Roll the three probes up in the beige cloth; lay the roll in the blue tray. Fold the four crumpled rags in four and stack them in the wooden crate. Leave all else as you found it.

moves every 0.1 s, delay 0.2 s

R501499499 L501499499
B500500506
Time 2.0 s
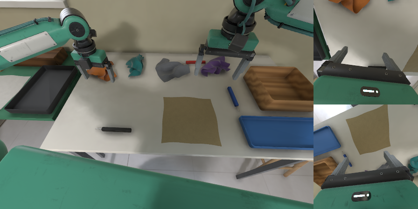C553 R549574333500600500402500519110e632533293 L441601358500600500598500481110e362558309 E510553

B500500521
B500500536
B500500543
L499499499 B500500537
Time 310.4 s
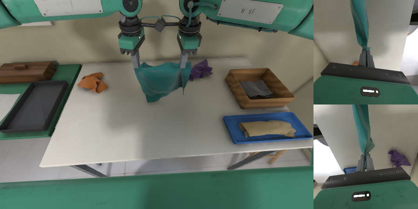C553 R528586362500600500493500600006e612533322 L482586359500600500472500404002e398524318 E497553

hold
hold
hold
R499509504 L499505505500497500500
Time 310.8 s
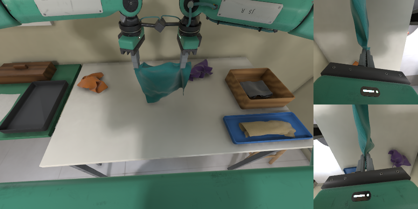C553 R528586362500600500493500600006e612533322 L482586359500600500472500404002e398524318 E497553

R499519511500501500500 L499512512500494500500
R499524516 L499516516500493500500
R499524518500501501500 L499516518500494500500e509508507
R498525520 L498517520500495500500e509509507
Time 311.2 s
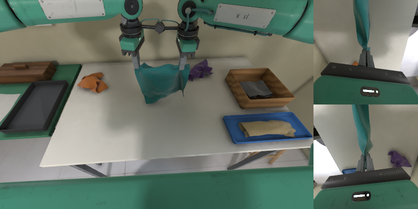C553 R528594367500600499494501600006e610537324 L482591365500600500479500402002e400527319 E497553

R498527522501501500500 L498519523500495500500
R498528525 L498521526501495500500
R498528528 L498523528501495500500
R499528528 L498522528501495500500
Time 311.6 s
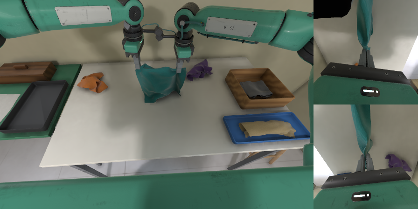C553 R527606377500600500495500600006e606543327 L482600375500600500487500401002e404532322 E497553

R498526527e481514510 L498522527501496500500e517516510
R498524527e480513509 L498522527501496500500e517516509
R498523526 L498522526501496500500e518517509
R499523525 L497523525500496500500
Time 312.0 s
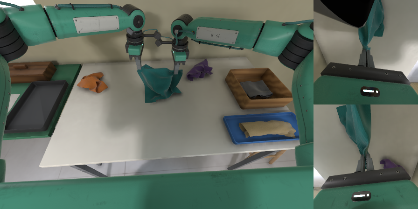C553 R527615388500600500495500600006e599549331 L481608386500600500492500400002e410538326 E497553

R498522525 L498522526500497500500
R498520525 L498522525501497500500
R498520525 L499522525501496500500
R499520525 L498522525501496500500
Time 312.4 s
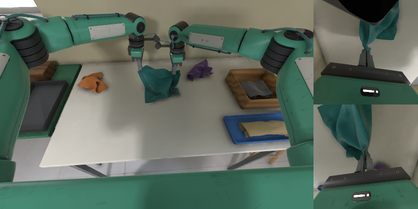C553 R526627401500600500495500600006e591555334 L480620398500600500498500400002e417546329 E497553

R499520523 L498521523501497500500
R499512514 L499512514
R499503504 L500503504
hold
